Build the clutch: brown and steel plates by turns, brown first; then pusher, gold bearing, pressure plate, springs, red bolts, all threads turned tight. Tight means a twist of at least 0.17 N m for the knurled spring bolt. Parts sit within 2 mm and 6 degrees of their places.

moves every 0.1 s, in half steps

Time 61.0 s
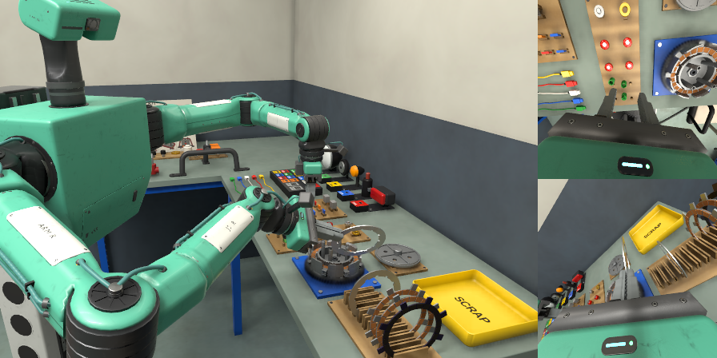C519 R541601455586542530504553415002e455579353 L533610527500600500502500400040e483555606

R481506545547518504500e497580536
R481510545547518504500e495582541
R481514545547518504500e492584546
R482516547547518506500e488586553
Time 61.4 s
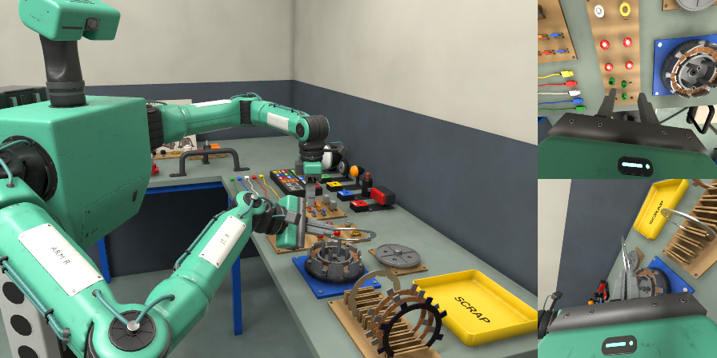C519 R538603464588535531492577436002e455597362 L533610527500600500502500400040e483555606

R482516548545518506500
R482516547545516504500
R482518547547518504500e473582568
R482520547545518504500
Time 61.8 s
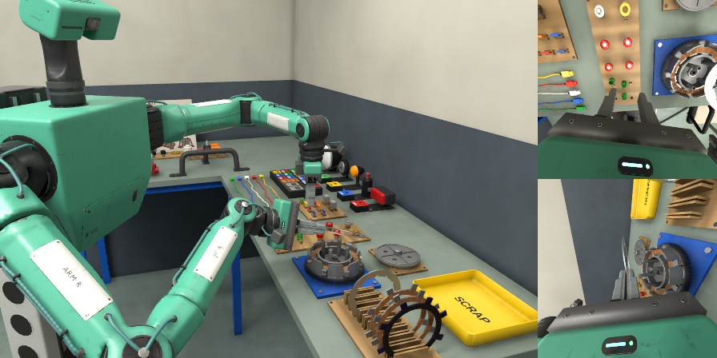C519 R535608476592527529481595474002e450616377 L533610527500600500502500400040e484555606

R485532537534514503500
R488546524523508502500
R492548510513504501500e470536521
R496542501504502501500e474528511
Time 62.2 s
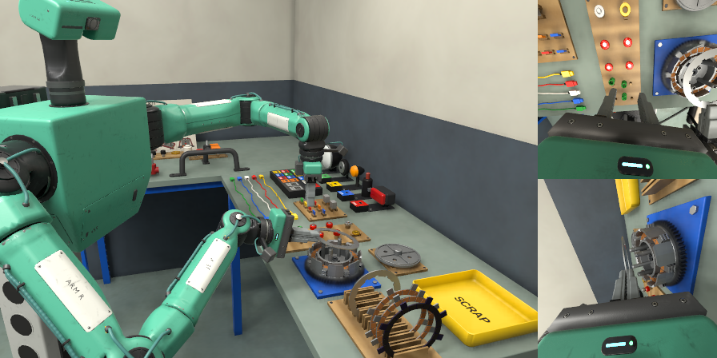C519 R533617483593523527478597494002e443628386 L533610527500600500502500400040e484555606

R498524499e482520509
hold
R496498501
hold
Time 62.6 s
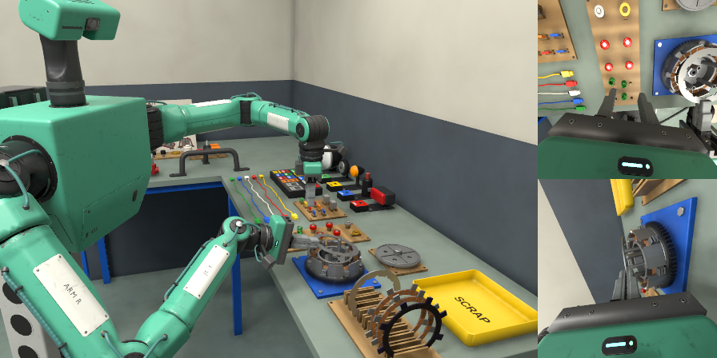C519 R533620483593524527477597494002e440631388 L533610527500600500502500400040e484555606

R498498499
hold
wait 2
R499506498501500498500
R499516498
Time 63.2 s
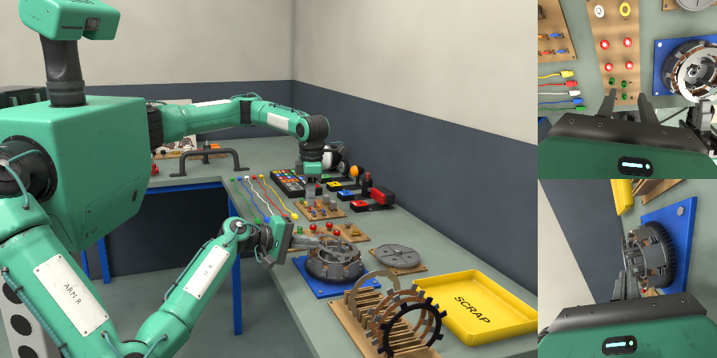C519 R533621483593523527478597494002e440632388 L533610527500600500502500400040e484555606

R499520498499500498500
R498520499499500498510e486514508
Re488512508
R498502499500500500500
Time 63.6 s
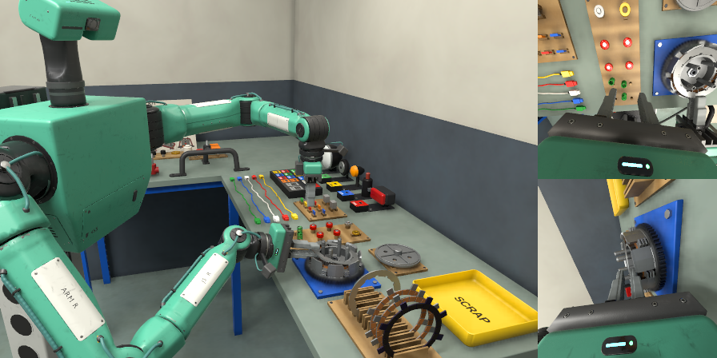C519 R533625483594523527478597494012e437634389 L533610527500600500502500400040e484555606

hold
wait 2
R488494495
R478490489
R468488476493496498500
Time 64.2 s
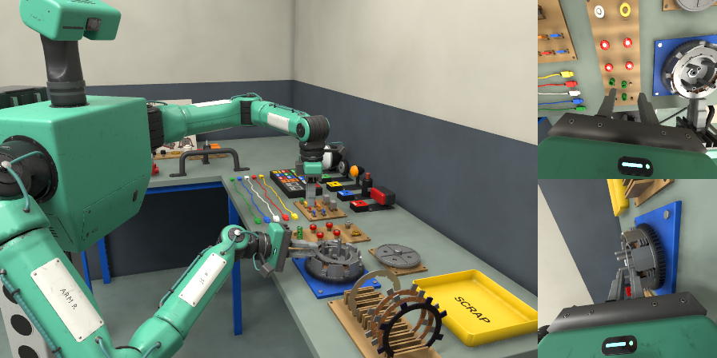C519 R532625482594523527478597494012e435635388 L533610527500600500502500400040e484555606

R472486460482494497500
R487484439469490494500e514456423
R502482425456486491500e523432404
R508480417452484490500e520420399
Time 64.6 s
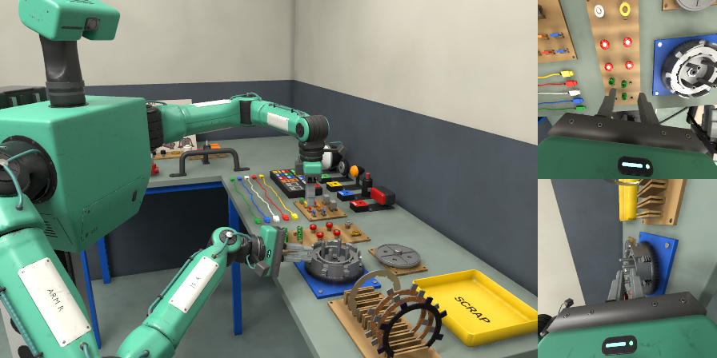C519 R528621470592525529484594471012e437626372 L533610527500600500502500400040e484555606

R508480415452484490500e515416405
R508480415452484490500e508412409
R508482417454484490500e500412419
R513484418454484490500e496412426
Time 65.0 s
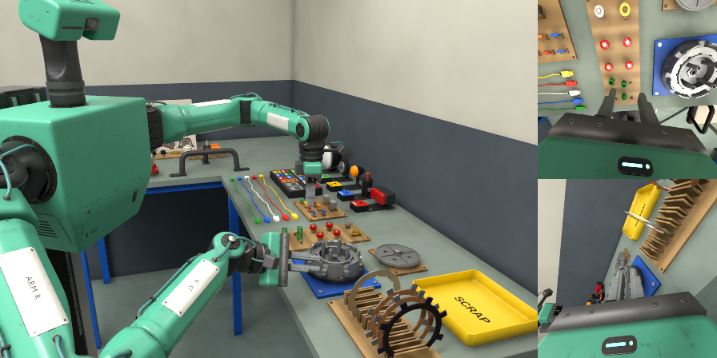C519 R530617451591529530496578437012e438607351 L533610527500600500502500400040e484555606

R517488419452486490500e495414435
R522492421452486490500e493416446
R526496422452484490500e494418454
R528498422452484490500
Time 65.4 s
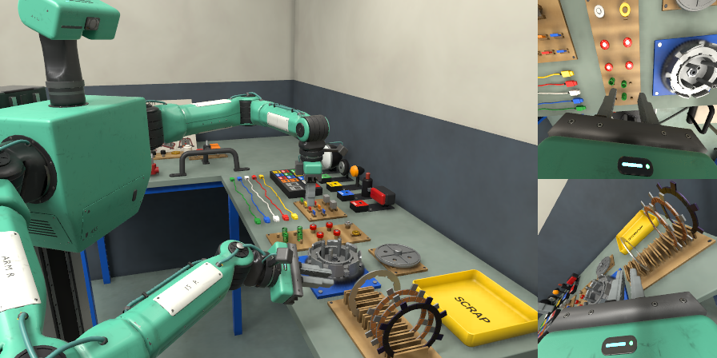C519 R535616433589534529510549413012e436589338 L533610527500600500502500400040e483555606

R529498424454486490500
R529496424454486490500
R527498426454486492500e496430478
R523498440461488494500
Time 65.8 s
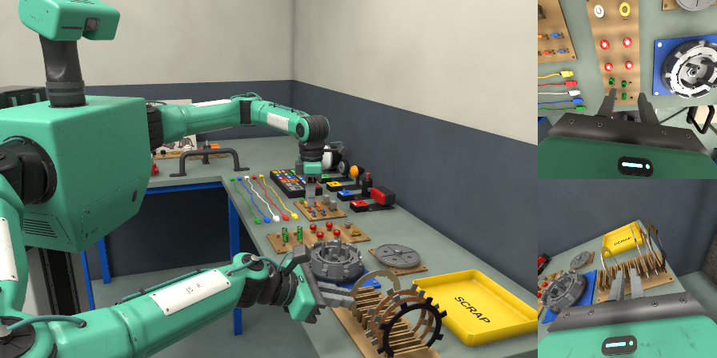C519 R542616416589537527523514404012e433574332 L533610527500600500502500400040e483555606

R516498454472490495500
R508498475484494496500
hold
hold
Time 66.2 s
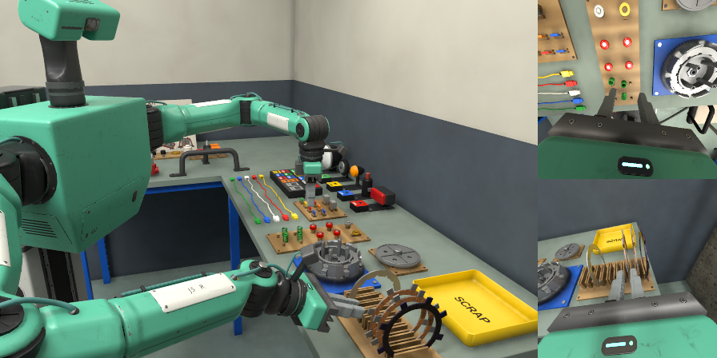C519 R544616410588539526528500404012e433569331 L533610527500600500502500400040e483555606

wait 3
R498498501
R499498502
hold
hold
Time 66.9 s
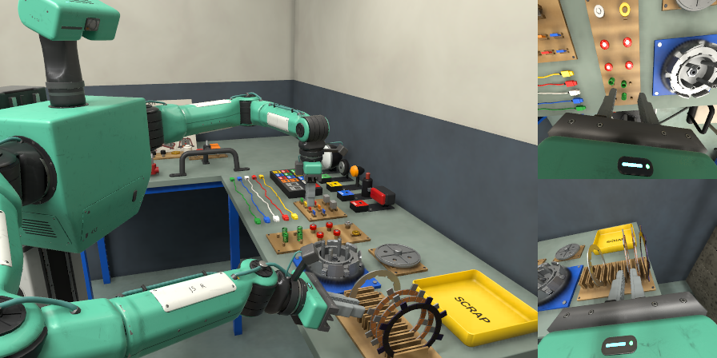C519 R544616411588539526528500404012e433569331 L533610527500600500502500400040e483555606

hold
R511504503
R522510506
R527512509
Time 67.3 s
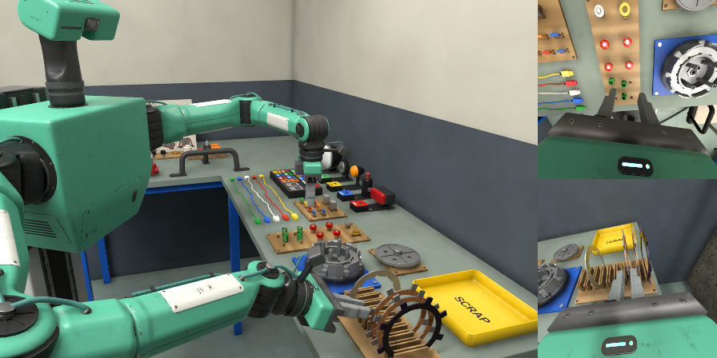C519 R548618411588539526528501404012e435570332 L533610527500600500502500400040e483555606

R525510508
R514506505
hold
hold
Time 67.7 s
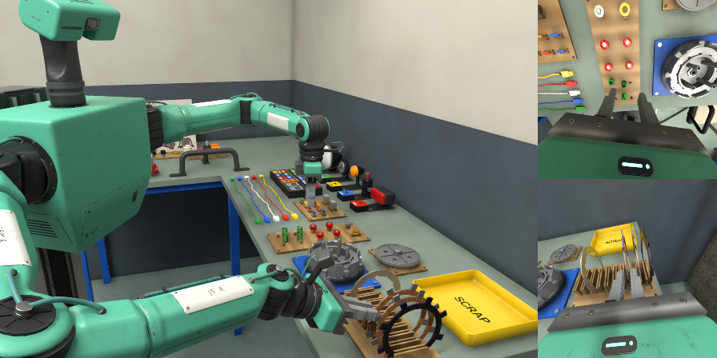C519 R551619412588539526528501404012e438572335 L533610527500600500502500400040e483555606

R498498499500500500488
R498498499
hold
hold
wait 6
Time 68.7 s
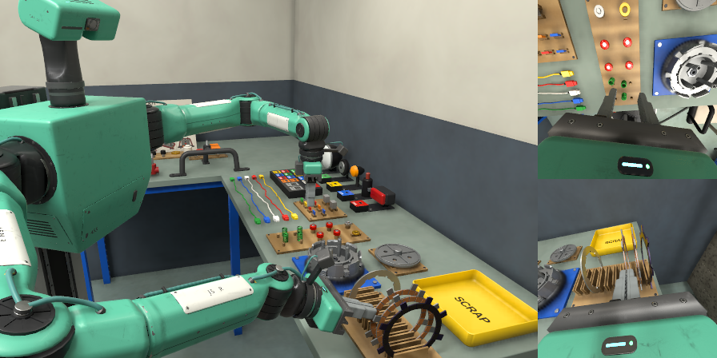C519 R551619412588539526528501404001e438572334 L533610527500600500502500400040e483555606

R498472499
R498446499e505454496
R496424501
R496410501
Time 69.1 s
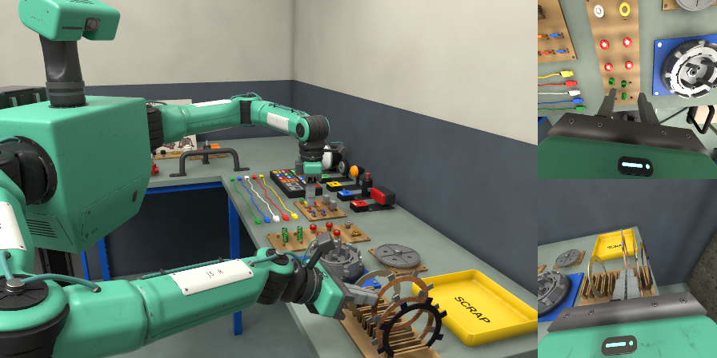C519 R551609412588539526528500404001e438563333 L533610527500600500502500400040e483555606

R498400499
R496398501502500501500e501424502
R491412521513504503500e504440505
R485432542524508506500e511478509
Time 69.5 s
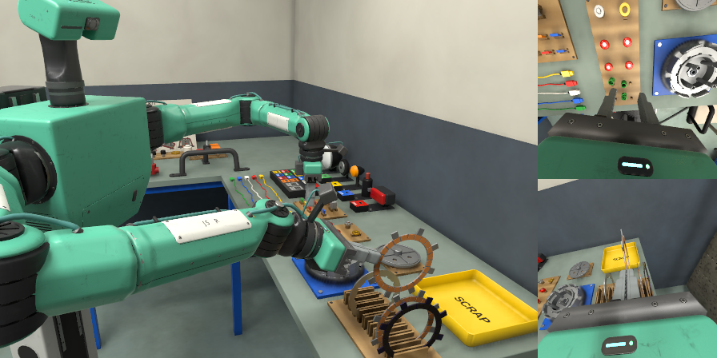C519 R550588414588539526527505404001e437548333 L533610527500600500502500400040e483555606

R479470560535512507500e520524513
R476498571546514508500
R475514575548514510500
R475512575548516508500
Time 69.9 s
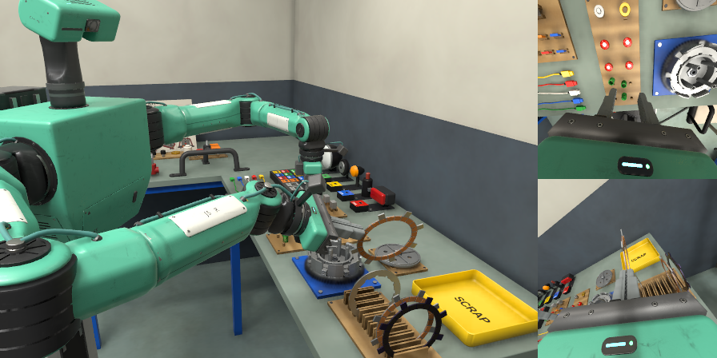C519 R546586429589536529515537408001e443558337 L533610527500600500502500400040e483555606

R471514576548516508500e530582533
R473516576548514508500e530580541
R474522578548514508500e528588548
R473530576548516510500e524598556
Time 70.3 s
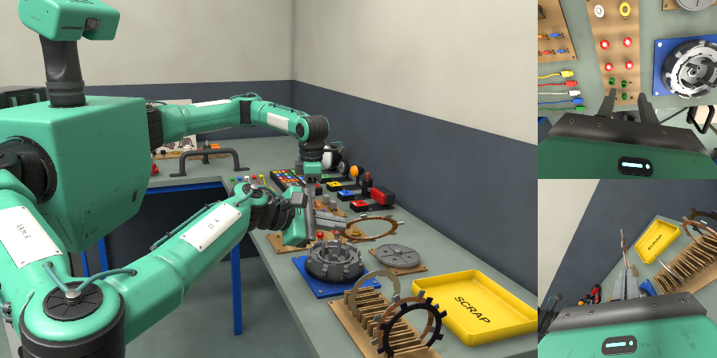C519 R541590446590531531502568427001e449576346 L533610527500600500502500400040e483555606

R474536578548516510500e520602565
R474540578548514508500e511606570
R474542578548514508500e502608576
R472544578548516508500e494608585
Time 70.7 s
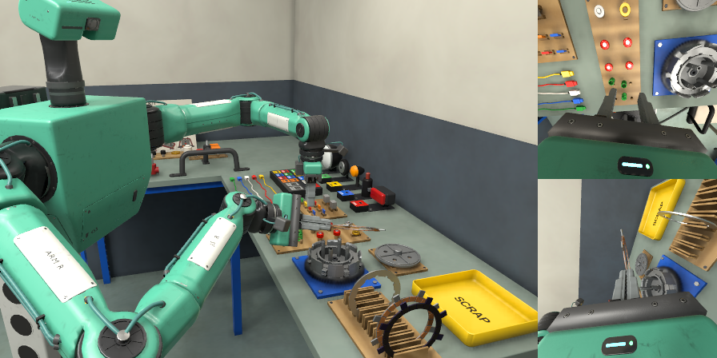C519 R535599464592526530489590457001e452599361 L533610527500600500502500400040e483555606

R472544578548516508500e487604589
R473546576546514508500
R480550555535510507500e456600581
R486556533522506504500e438596567
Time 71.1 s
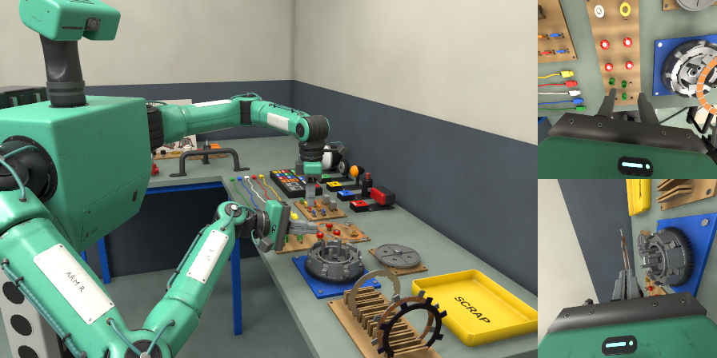C519 R531610480593522528480597490001e447622380 L533610527500600500502500400040e484555606

R492554515511502501500e439572544
R495546504
R498526499499500498500
hold
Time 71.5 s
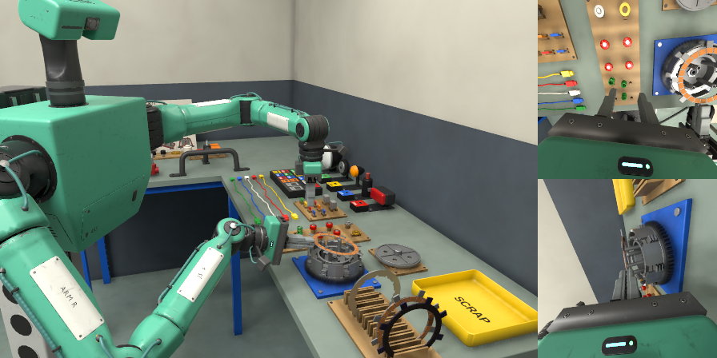C519 R530620482594521528479598494001e438633386 L533610527500600500502500400040e484555606

R498498499
hold
hold
R498506499
R498516499502502499500
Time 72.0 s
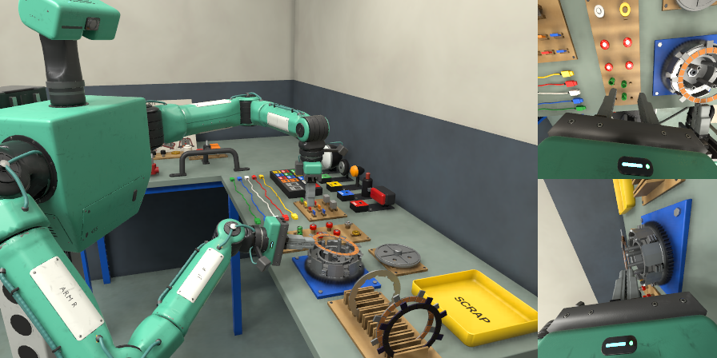C519 R530620482594521528480598494001e437633386 L533610527500600500502500400040e484555606

R498520499
R498518499500500500511
hold
R497502497
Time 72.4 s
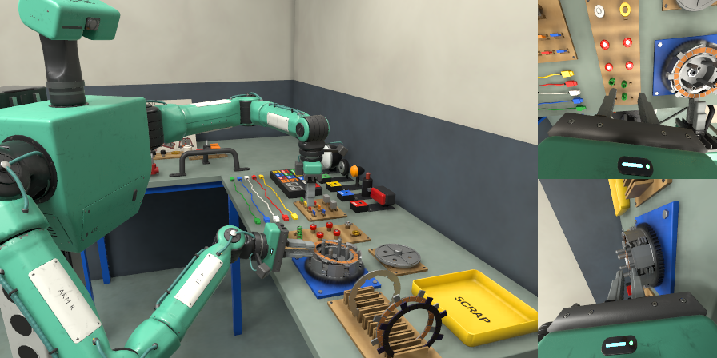C519 R530624482594521527479598495012e435635387 L533610527500600500502500400040e484555606

hold
hold
hold
R487496497
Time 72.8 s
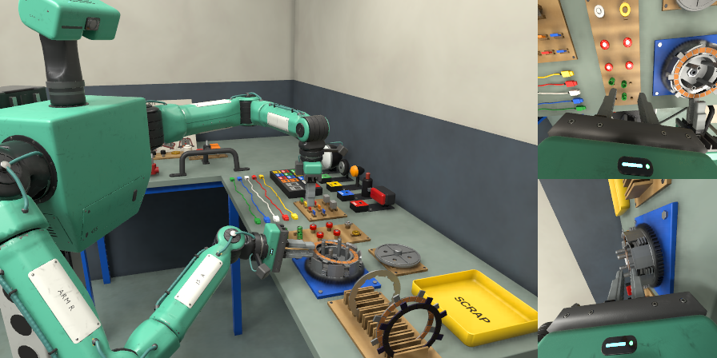C519 R529624482594521527479598495012e435635387 L533610527500600500502500400040e484555606

R477492492499500498500e496498487
R472488481491496498500
R475486470481492497500
R487484454468488496500
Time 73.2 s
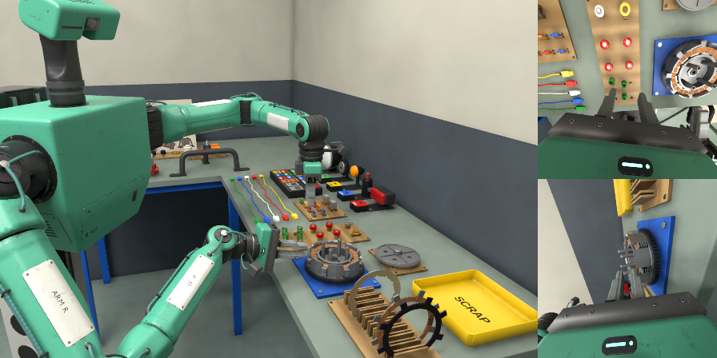C519 R525622478593522528481597487012e434633381 L533610527500600500502500400040e484555606

R502484446459484495500e532434421
R509484443455482494500e535420418
R509482443453482494500e531414423
R509482442451482495500e526412429
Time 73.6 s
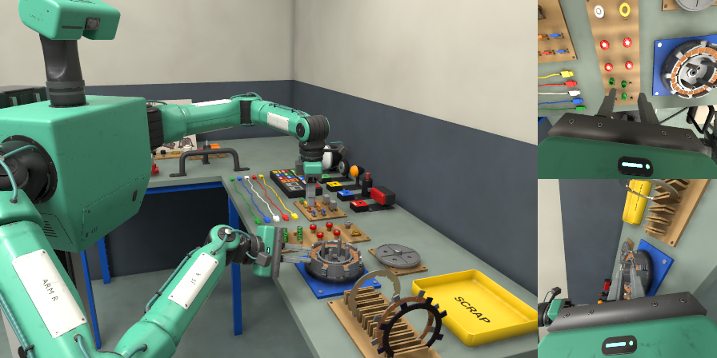C519 R526619464590530532490585449012e440617363 L533610527500600500502500400040e484555606

R509482442451482495500e521410434
R513486442451482495500e519408441
R518490445453480494500e515410448
R521496449453482494500e514416459
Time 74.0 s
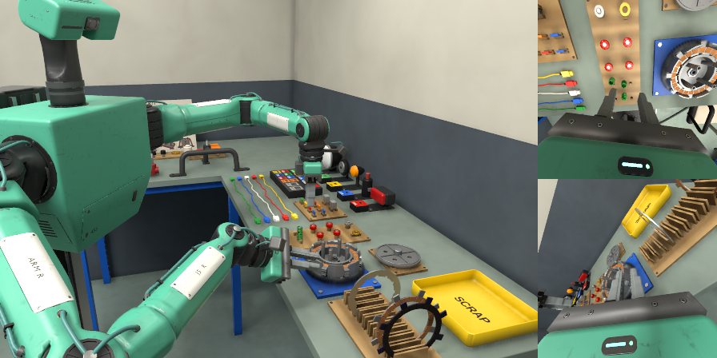C519 R530617452587538532503561421012e444597350 L533610527500600500502500400040e484555606

R525496447453482494500e514416467
R529498448453482494500e512420474
R530500450453482494500e511422480
R529500448451482495500e510424485
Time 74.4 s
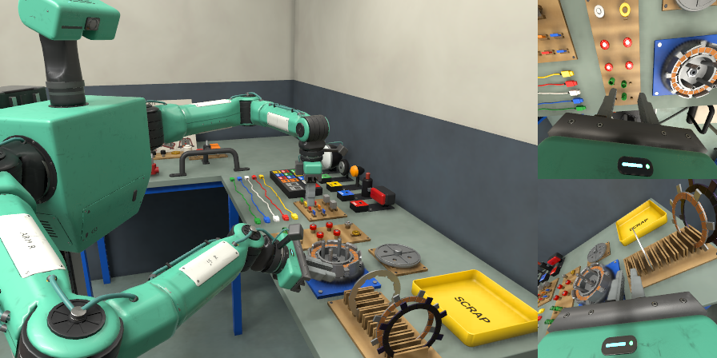C519 R537617441584546529518527405012e446579344 L533610527500600500502500400040e483555606

R528500451453482494500e509428489
R522500461462486496500
R516500469470490498500
R508498483483494498500
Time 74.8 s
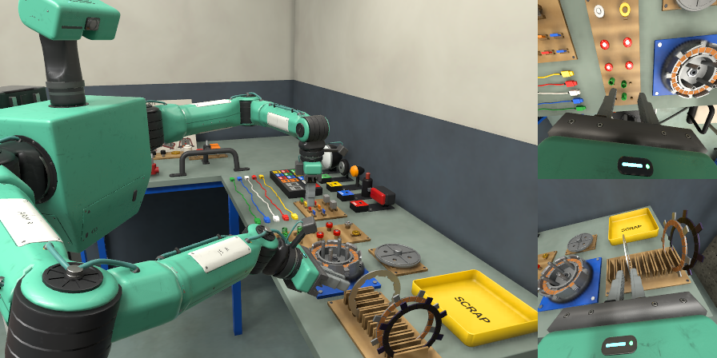C519 R542618432583551524528501404012e448567342 L533610527500600500502500400040e483555606

R500498494
hold
hold
R509506504
R523512508
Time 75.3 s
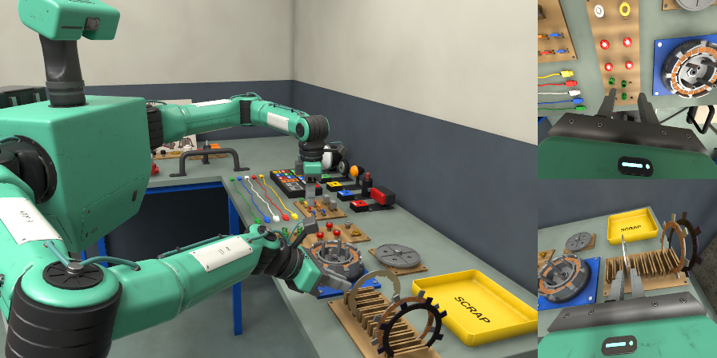C519 R543618433583551524528500404012e449566343 L533610527500600500502500400040e483555606

R527514509
R523514508
R512508505
hold
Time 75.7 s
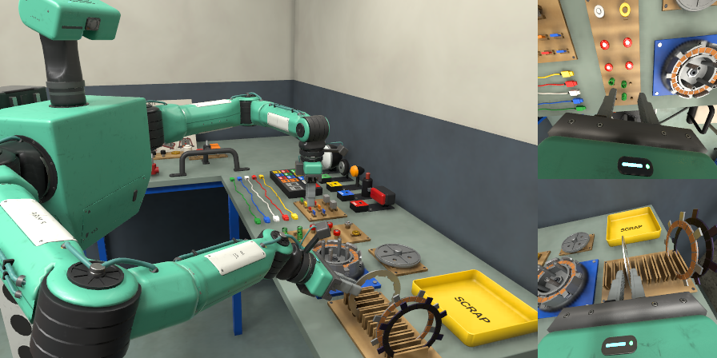C519 R548621434582551524528500404012e452568346 L533610527500600500502500400040e483555606

hold
R497496497500500500488
hold
R498498499
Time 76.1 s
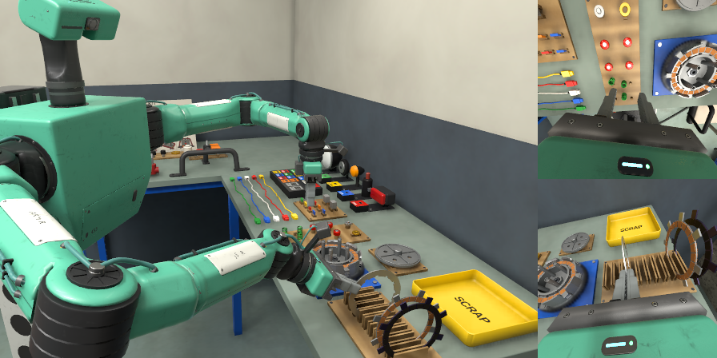C519 R548621434582551524528500404002e452568346 L533610527500600500502500400040e483555606

hold
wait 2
R498474499e501480498
R496448499e504462499
R496424501e500446494
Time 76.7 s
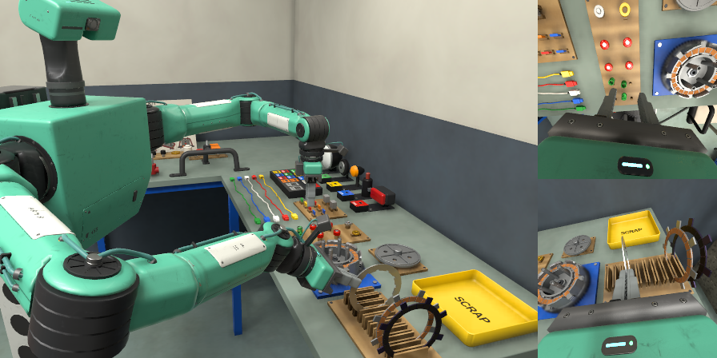C519 R548616434582551524528500404002e452564345 L533610527500600500502500400040e483555606

R495414504504502499500e501446498
R492426517516506500500
R486450533532512502500
R483476544542516503500
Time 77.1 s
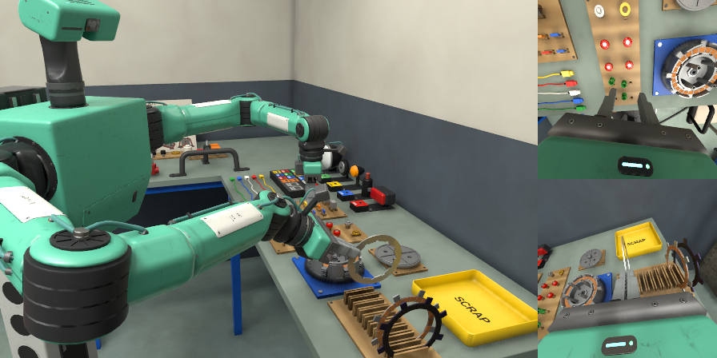C519 R547601438583549526523513403002e452559345 L533610527500600500502500400040e483555606

R482494547547516504500
R480500549547516504500e504572515
R480502549547516506500e507572525
R479502551549518505500e506576529
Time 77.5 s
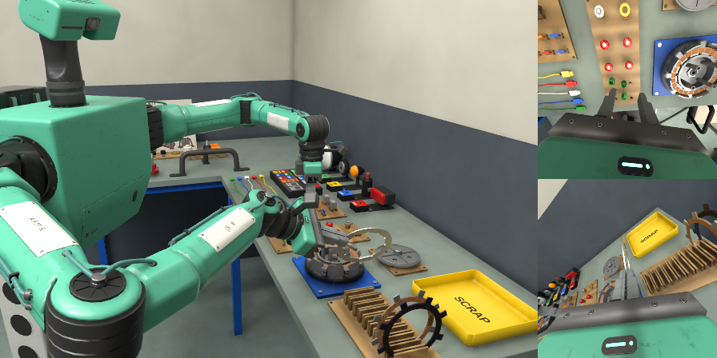C519 R543601449585542531509547412002e453574349 L533610527500600500502500400040e483555606

R480504549549518503500
R481508551547518504500
R481512551547516504500
R479514553547516504500e491592550
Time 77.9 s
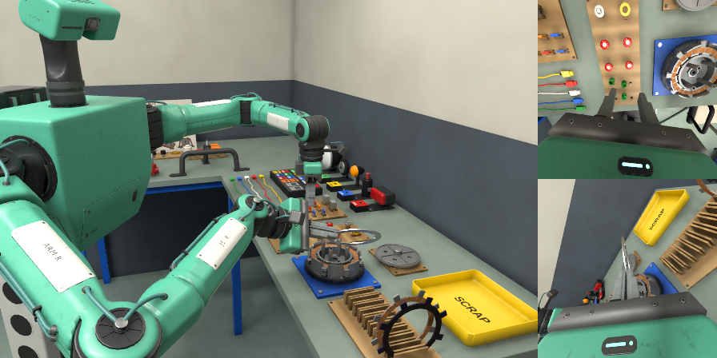C519 R539603461588533533496575434002e453593358 L533610527500600500502500400040e483555606

R479516551547518504500e489590559
R479516553547518504500e485590564
R479518553547516504500e478590570
R479518553547516504500e471588576
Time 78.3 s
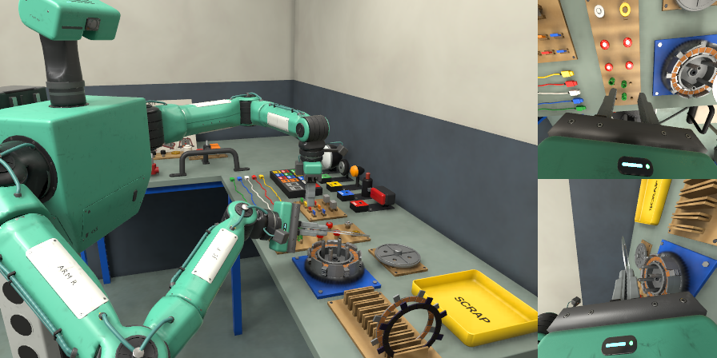C519 R536607473592525531486593467002e450613372 L533610527500600500502500400040e484555606

R481522551545516504500e467582577
R484536540534512503500e464568564
R488550526523508502500e454564550
R492550510e450556539
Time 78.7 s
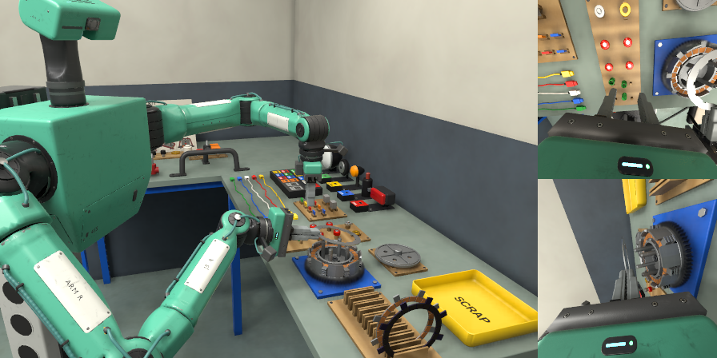C519 R533613482594520528482598492002e442630386 L533610527500600500502500400040e484555606

R496544501
R498524499
hold
hold
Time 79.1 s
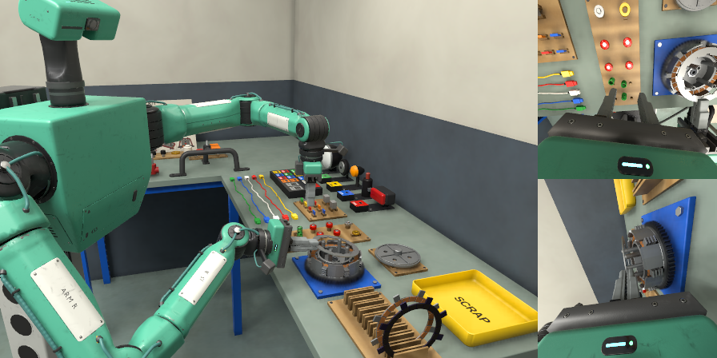C519 R532621483594519527482598495002e436635389 L533610527500600500502500400040e484555606

hold
R498510499
R499522498502500499510
R499516498
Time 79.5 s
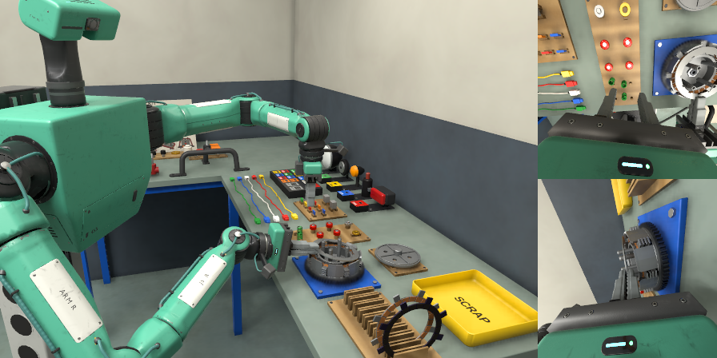C519 R533625483594519528481598496012e435636389 L533610527500600500502500400040e484555606

R498504499
hold
hold
hold
R486496495
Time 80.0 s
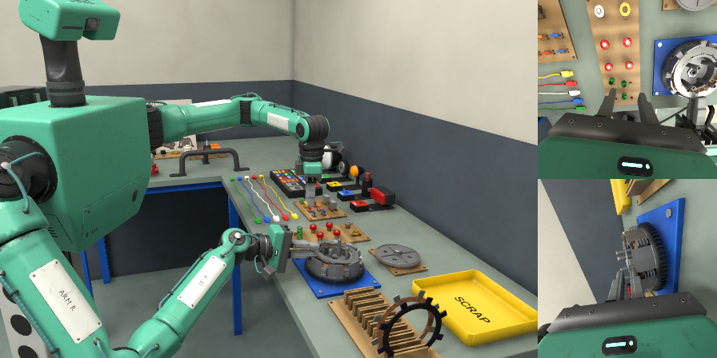C519 R532625483594519528482598496012e434636389 L533610527500600500502500400040e484555606

R476492490498500499500
R472488474491498498500e497490466
R474486457482494497500e503476443
R488484435469490494500e512454416
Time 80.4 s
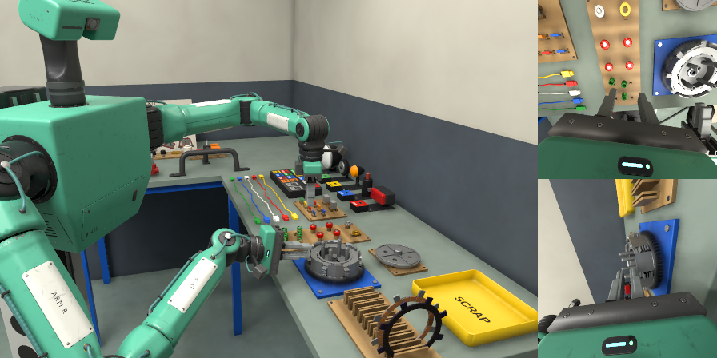C519 R527623476594520529484598485012e433634382 L533610527500600500502500400040e484555606

R502482418458488491500e520432399
R510480410452486490500e521418395
R511482412452486492500e516412400
R510480410452486490500
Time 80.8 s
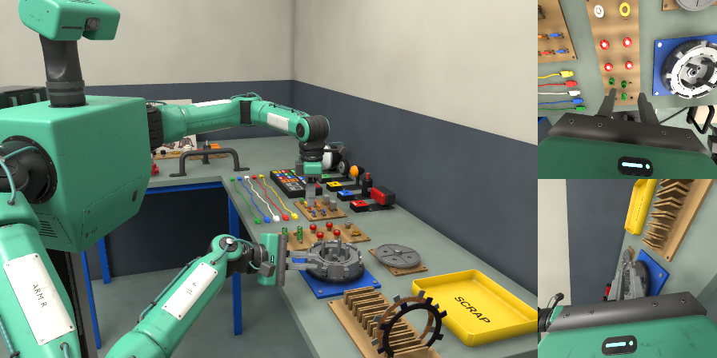C519 R529619456592524530494586450012e436617359 L533610527500600500502500400040e484555606

R510480410452484490500
R513484411450484493500e497404420
R519488412450486491500e496404433
R524492415452486490500e493410444
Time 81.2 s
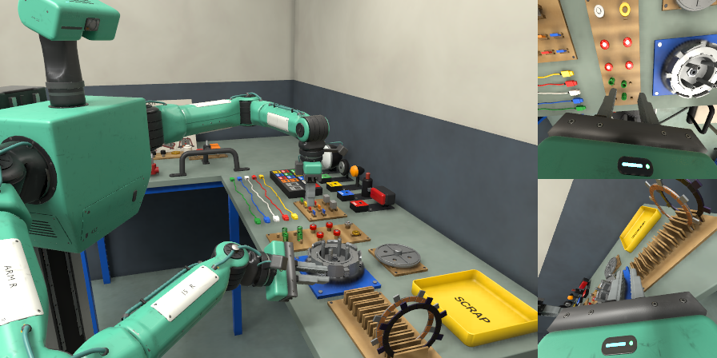C519 R533616437590530531507561421012e435597342 L533610527500600500502500400040e483555606

R529494417452486492500e492418455
R531496417452486492500e492422463
R531498417452486490500e491424467
R529498417452486490500e496426476
